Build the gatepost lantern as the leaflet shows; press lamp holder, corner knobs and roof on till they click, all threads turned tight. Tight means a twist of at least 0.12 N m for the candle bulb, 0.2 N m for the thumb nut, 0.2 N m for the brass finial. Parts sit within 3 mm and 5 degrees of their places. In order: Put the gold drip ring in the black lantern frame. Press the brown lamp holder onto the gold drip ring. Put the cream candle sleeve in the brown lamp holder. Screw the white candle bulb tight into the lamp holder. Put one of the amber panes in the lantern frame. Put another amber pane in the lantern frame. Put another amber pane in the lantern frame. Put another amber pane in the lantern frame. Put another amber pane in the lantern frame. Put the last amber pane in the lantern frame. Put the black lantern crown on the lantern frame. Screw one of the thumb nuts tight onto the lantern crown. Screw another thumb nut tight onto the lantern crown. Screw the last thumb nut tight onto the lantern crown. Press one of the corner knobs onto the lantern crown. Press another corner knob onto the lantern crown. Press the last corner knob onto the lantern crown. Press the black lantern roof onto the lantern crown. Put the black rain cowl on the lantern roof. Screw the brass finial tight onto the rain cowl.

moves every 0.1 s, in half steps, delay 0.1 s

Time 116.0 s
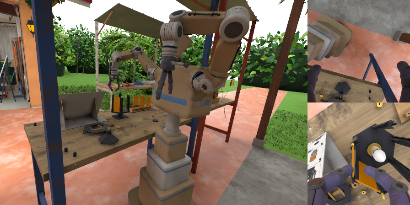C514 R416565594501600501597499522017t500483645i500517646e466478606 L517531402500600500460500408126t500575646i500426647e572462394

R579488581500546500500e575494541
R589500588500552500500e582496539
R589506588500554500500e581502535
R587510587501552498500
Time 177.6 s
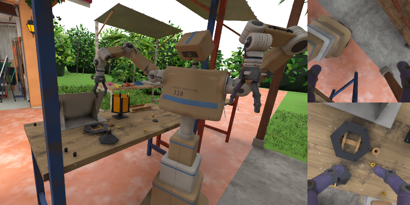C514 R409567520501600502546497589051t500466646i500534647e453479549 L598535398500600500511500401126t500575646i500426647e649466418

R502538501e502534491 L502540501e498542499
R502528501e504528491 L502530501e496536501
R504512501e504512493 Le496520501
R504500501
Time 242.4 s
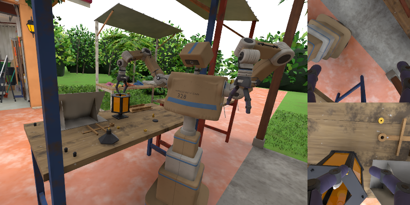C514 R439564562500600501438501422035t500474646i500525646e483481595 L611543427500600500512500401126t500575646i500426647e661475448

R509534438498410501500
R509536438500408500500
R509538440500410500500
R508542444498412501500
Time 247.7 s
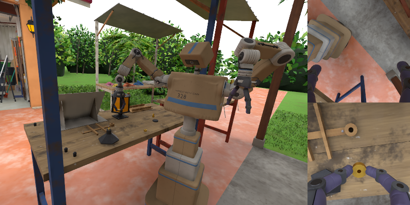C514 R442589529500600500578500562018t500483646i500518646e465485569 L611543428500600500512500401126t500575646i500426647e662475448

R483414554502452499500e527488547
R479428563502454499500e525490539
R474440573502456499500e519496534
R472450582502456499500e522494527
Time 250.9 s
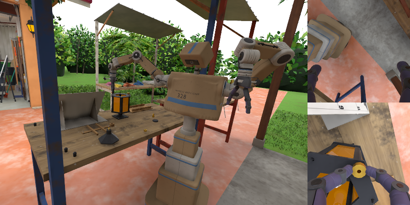C514 R410573601500600501469499595018t500483646i500518646e468488585 L611543428500600500512500401126t500575646i500426647e662475448

R502498501500616500500
R502498501500618500500
R502498501500616500500
R502498501500616500500
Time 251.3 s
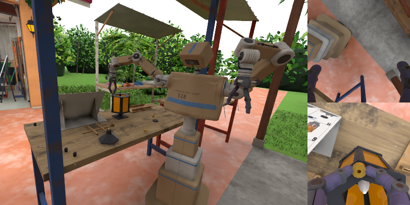C514 R409573601500600500553500585018t500483646i500518646e467492588 L611543428500600500512500401126t500575646i500426647e662475448

R502498501500618500500
R502498501500616500500
R502498501500616500500e494512500
R502498501500618500500e497502497
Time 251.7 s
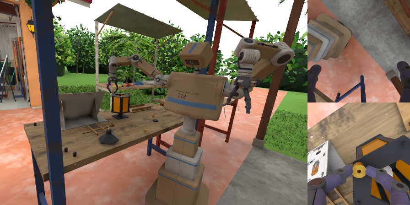C514 R409573601501600500599499514018t500483646i500518646e464497589 L611543428500600500512500401126t500575646i500426647e662475448

R504498501500618500500e499500498
R504498501500616500500e500500500
R504498501500616500500e498502501
R504498501500618500500t500512495i500483493e498502501
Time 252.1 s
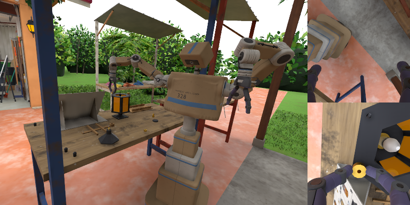C514 R409573601501600500574499432018t500483646i500518646e464497589 L611543428500600500512500401126t500575646i500426647e662475448

R504498501501618502500e501502504
R504498501501616502500e501500502
R502498501498618501500e500500500
R502498501498618501500t500513495i500482493e499500498
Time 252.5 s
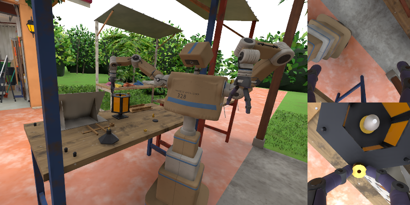C514 R410573601500600500495500400018t500483646i500518646e465497590 L611543428500600500512500401126t500575646i500426647e662475448

R502498499500618500500e502500499
R504498499500618500500e501500502
R502498499501618502500e501502502
R502498499501616502500e500502500
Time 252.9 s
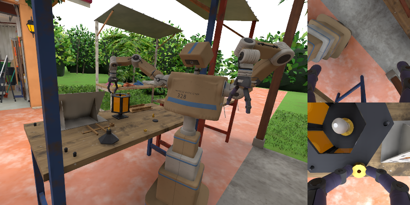C514 R410573601500600500419500441018t500483646i500518646e465496590 L611543428500600500512500401126t500575646i500426647e662475448

R502498499498616501500t500510496i500486495e500502500
R502498501498620501500t500503499i500495499e498502501
R502498501500608500500t500499500i500501500e498504499
R502498499500568500500t500497500i500503500
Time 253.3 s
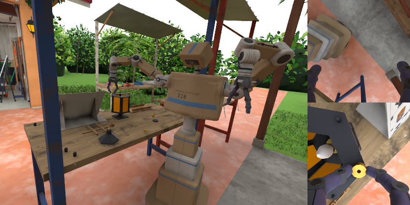C514 R410573601500600500403500524019t500482646i500518646e465496590 L611543428500600500512500401126t500575646i500426647e662475448

Rt500496500i500505500
R504498501501504502500
Rt500497500i500502500
Ri500501500
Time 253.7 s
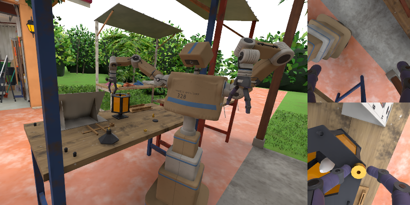C514 R409573601500600500415499552027t500478646i500522646e465497590 L610543428500600500512500401126t500575646i500426647e662475448

R502496501
hold
R502496501500474500500
R504496501500430500500
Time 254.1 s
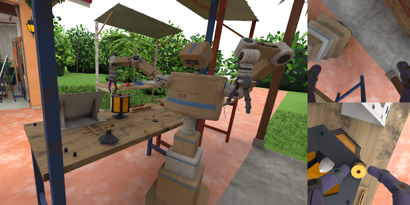C514 R409573601499600501414499552030t500476646i500523646e465497590 L611543428500600500512500401126t500575646i500426647e662475448

R504496501500398500500e507476488
R504494501500388500500
R504494501500386500500
R502494501500388500500
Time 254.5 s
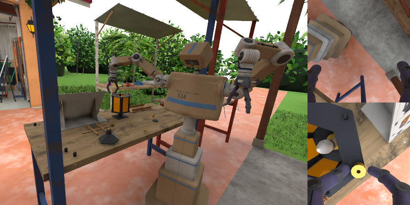C514 R410573601499600500401500488030t500476646i500523646e467493589 L611543428500600500512500401126t500575646i500426647e662475448

R502496501500388500500
R502496501500386500500
R502496501500386500500
R502496501500388500500
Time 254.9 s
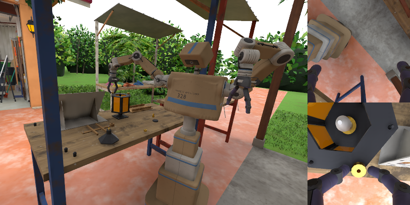C514 R409573601500600500443500418030t500476646i500523646e468489586 L611543428500600500512500401126t500575646i500426647e662475448

R502496501500388500500
R502496501500386500500
R504496499500386500500
R504496499501388502500
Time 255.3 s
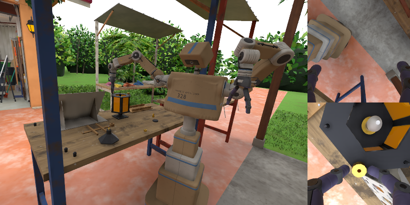C514 R409573601501600500524500403030t500476646i500523646e468487583 L611543428500600500512500401126t500575646i500426647e662475448

R502496501501388502500
R502496501500386500500
R502496501500388500500
R502496501500386500500
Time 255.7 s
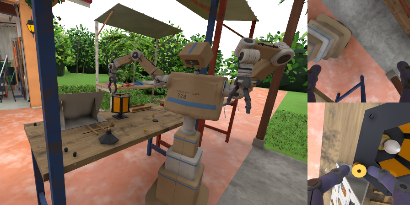C514 R409573601500600500589500454030t500476646i500523646e468486579 L611543428500600500512500401126t500575646i500426647e662475448

R504496501498388501500
R504496499498386501500e487508483
R502498499500388500500
R502498501500390500500
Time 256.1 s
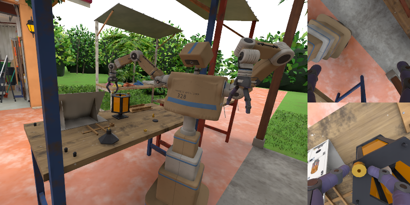C514 R409572601500600500593500537030t500476646i500523646e466487576 L611543428500600500512500401126t500575646i500426647e662475448

R504498501498386501500
R504496501498388501500
R504496501500386500500t500505500i500496500
R504498501500388500500
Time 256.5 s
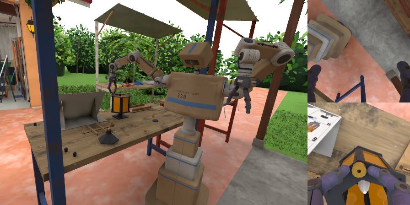C514 R409573601500600500534500594030t500476646i500523646e463489574 L611543428500600500512500401126t500575646i500426647e662475448

R502498499498414501500t500505500i500496500
R502496501498458501500t500501500i500498500
R504496501t500504498i500493498
Rt500509496i500486495
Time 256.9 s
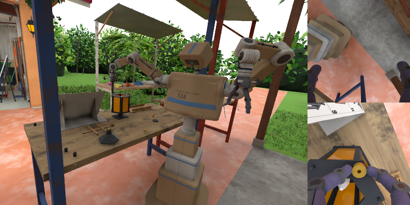C514 R409573601500600500474500597022t500481646i500520647e461491573 L610543428500600500512500401126t500575646i500426647e662475448

Rt500513495i500482493
Rt500511496
Rt500512496i500482493
hold
R504494499
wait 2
R504496499500546500500
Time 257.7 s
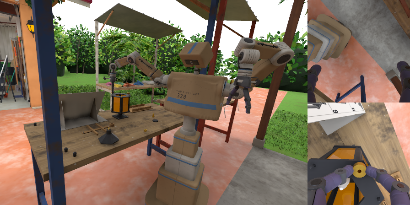C514 R409573601500600500474500597018t500483645i500518646e461491573 L610543428500600500512500401126t500575646i500426647e662475448

R504496501500594500500
R504496501500610500500
R504496501500614500500
R504498499500614500500
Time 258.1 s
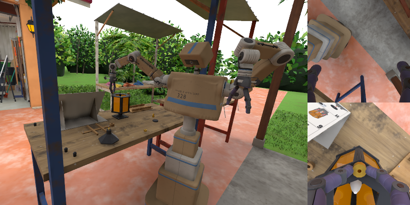C514 R409573601500600500527500596018t500483645i500518646e463489574 L611543428500600500512500401126t500575646i500426647e662475448

R504498499500612500500
R504496501500612500500
R504496501500614500500
R504498501500614500500
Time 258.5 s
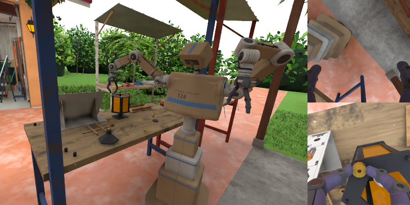C514 R409573601500600500590500543018t500483646i500518646e466487576 L611543428500600500512500401126t500575646i500426647e662475448

R504498499500614500500
R504496499500612500500
R504498499500614500500
R504498499500614500500
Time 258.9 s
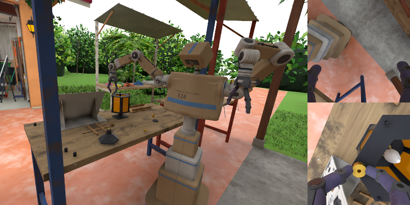C514 R409573601500600500592500462018t500483646i500518646e468486579 L611543428500600500512500401126t500575646i500426647e662475448

R504496499500614500500
R504498499500614500500
R504498499500614500500
R504498499500612500500
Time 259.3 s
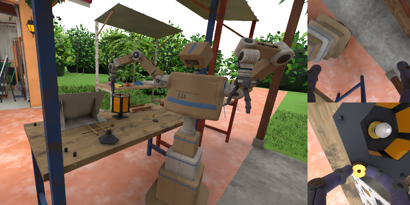C514 R410573601500600500533500406018t500483646i500518646e469486583 L611543428500600500512500401126t500575646i500426647e662475448

R504498499500612500500
R504498499498612501500e494512508
R502498499498612501500t500509497i500486495
R504496499500614500500t500503499i500495499
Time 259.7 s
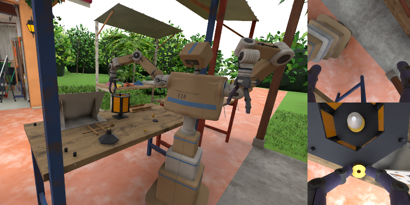C514 R410573601500600500452500412018t500483646i500517646e468488585 L611543428500600500512500401126t500575646i500426647e662475448

R504496499500606500500t500499500i500501500
R504496501498568501500t500497500i500503500
R504496501500524500500t500496500i500504500
hold
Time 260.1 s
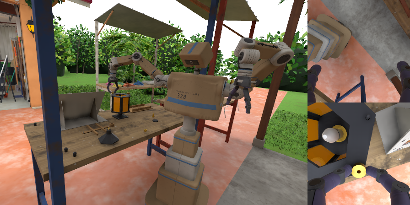C514 R410573601500600500407500464023t500480646i500520646e467491588 L610543428500600500512500401126t500575646i500426647e662475448

Rt500498500
Rt500498500i500501500
Ri500501500
R502498501
hold
R502498501
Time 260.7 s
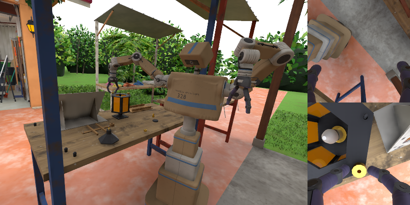C514 R410573601500600500406500466030t500476646i500523647e467491588 L611543428500600500512500401126t500575646i500426647e662475448

hold
R502496501
hold
R502496501500474500500
R502496501500426500500
R504496501500392500500
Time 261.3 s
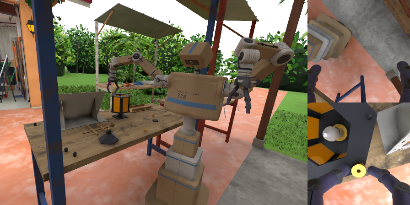C514 R409573601500600500412500452030t500476646i500523647e467491587 L611543428500600500512500401126t500575646i500426647e662475448

R504496501500382500500
R502498501500382500500
R502496501500380500500
R502496499500382500500
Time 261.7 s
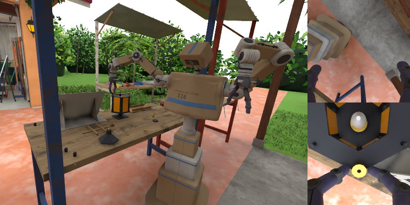C514 R410573601500600500481500402030t500476646i500523647e468488585 L611543428500600500512500401126t500575646i500426647e662475448

R502496499500382500500
R502496501500380500500
R502496501498382501500
R504496501498382501500
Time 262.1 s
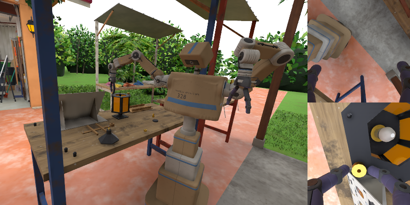C514 R409573601500600500565500424030t500476646i500523647e468486581 L611543428500600500512500401126t500575646i500426647e662475448

R504496501500384500500
R502496499500380500500
R502496499500380500500
R502498501500382500500
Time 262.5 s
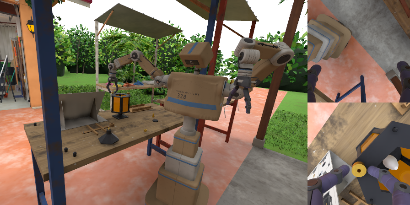C514 R409573601501600500600499503030t500476646i500523647e467486578 L611543428500600500512500401126t500575646i500426647e662475448

R502496501499384502500e485510483
R504496501498382501500
R506496500500382500500
R504498499498382501500
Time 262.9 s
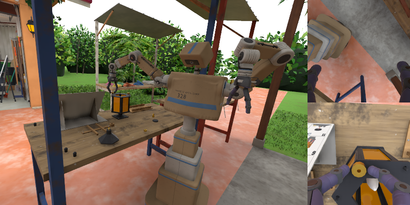C514 R410573601500600501562499579030t500476646i500523647e464488574 L611543428500600500512500401126t500575646i500426647e662475448

R504498499498380501500
R502498501500382500500
R502496501500382500500
R504496501499384498500
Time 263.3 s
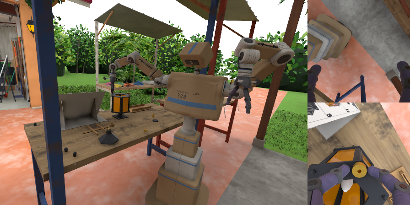C514 R409573601499600501477499597030t500476646i500523647e461491572 L611543428500600500512500401126t500575646i500426647e662475448

R504498501499382498500
R504498501500382500500t500505500i500495500
R504498501498380501500e491516506
R504496501498410499500t500505500i500495500
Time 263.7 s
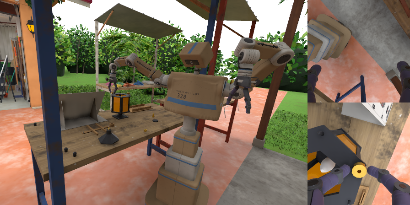C514 R410573601500600501410499543026t500479646i500521647e458496572 L611543428500600500512500401126t500575646i500426647e662475448

R504496501499456498500t500502499i500497499
R504498501500488500500t500506498i500491497
Rt500510496i500484494
Rt500512495i500481492
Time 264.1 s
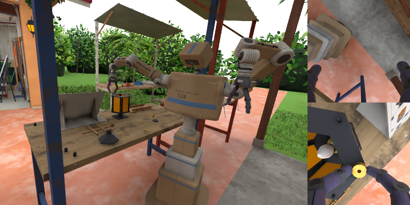C514 R410573601500600500401500513020t500482645i500519646e458497573 L611543428500600500512500401126t500575646i500426647e662475448

R502496499500528500500t500511496
R502496499500576500500t500511496i500481493
R502496499501608502500
R504496499501618502500
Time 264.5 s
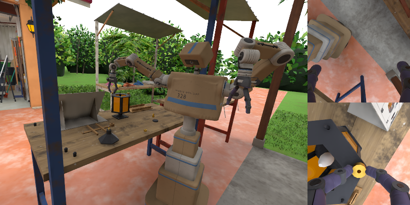C514 R410573601500600500412500548018t500483645i500518646e459496573 L611543428500600500512500401126t500575646i500426647e662475448

R502496499500618500500
R502498501500620500500
R502498501501620502500
R502498501501618502500
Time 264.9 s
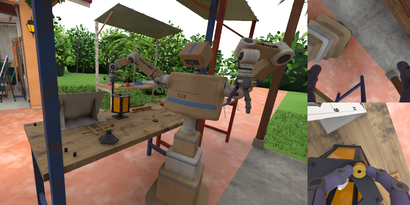C514 R409573601500600500483500598018t500483645i500518646e461491573 L611543428500600500512500401126t500575646i500426647e662475448

R502498501500618500500
R502498501500620500500
R502498501501618502500
R502496501502618501500
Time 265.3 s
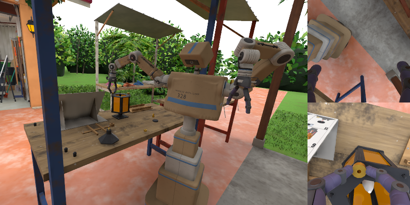C514 R409573601500600499565500576018t500483645i500518646e464488575 L611543428500600500512500401126t500575646i500426647e662475448

R504496501500620500500
R502498501500618500500
R502498501500618500500
R502498499500618500500
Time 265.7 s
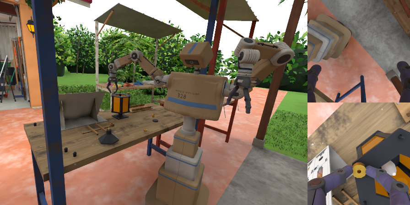C514 R409573601500600500600500498018t500483645i500518646e467486578 L611543428500600500512500401126t500575646i500426647e662475448

R502498501500620500500
R502498501500618500500
R502498501502618499500
R504498501502620499500
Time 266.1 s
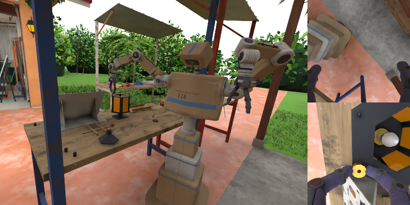C514 R409573601500600500561500421018t500483645i500518646e468486582 L611543428500600500512500401126t500575646i500426647e662475448

R502498501500620500500
R502498501500616500500
R502498501500620500500
R502498499500618500500
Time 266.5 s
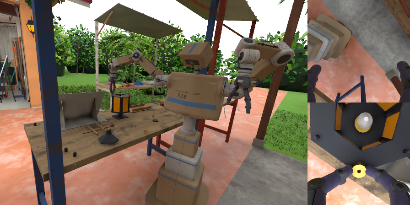C514 R410573601500600500477500403018t500483645i500518646e468489585 L611543428500600500512500401126t500575646i500426647e662475448

R502498499500620500500t500506498i500490497
R502496501501620502500t500501500i500500501e494514508
R504496501500592500500t500498500i500502500
R504496501500544500500t500496500i500504500
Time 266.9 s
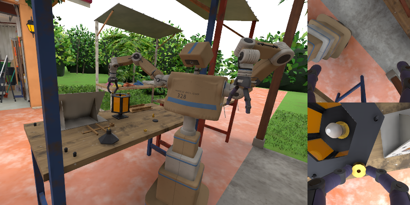C514 R410573601500600500410500456020t500482646i500519647e467492588 L611543428500600500512500401126t500575646i500426647e662475448

R502496501500512500500i500504499
hold
R504498501t500498500i500502500
R504498499500472500500
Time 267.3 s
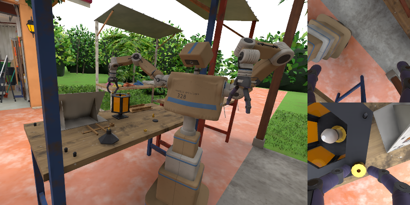C514 R410573601500600500406500466028t500478646i500523646e466493588 L611543428500600500512500401126t500575646i500426647e662475448

R502496501500426500500
R502496501500392500500t500499500
R502496501500384500500
R504496501500382500500
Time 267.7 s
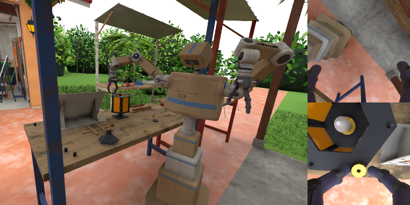C514 R410573601500600500441500420030t500476646i500523646e467491587 L611543428500600500512500401126t500575646i500426647e662475448

R504496501500382500500
R502496499500380500500
R502496499500380500500
R502496501498382501500
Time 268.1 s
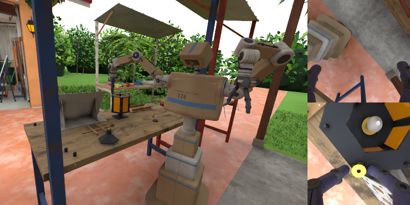C514 R409573601501600501525500403030t500476646i500523646e468488583 L611543428500600500512500401126t500575646i500426647e662475448

R502496501498380501500
R502496501500382500500
R502496499501380502500
R504496499499380502500
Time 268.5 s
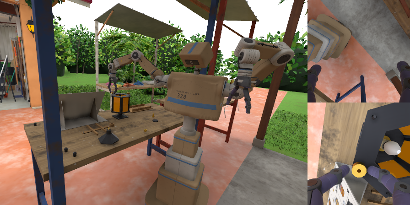C514 R409573601501600500591500458030t500476646i500523646e468486580 L611543428500600500512500401126t500575646i500426647e662475448

R504496501500382500500
R502498501500382500500
R502498501500380500500
R504498501500382500500
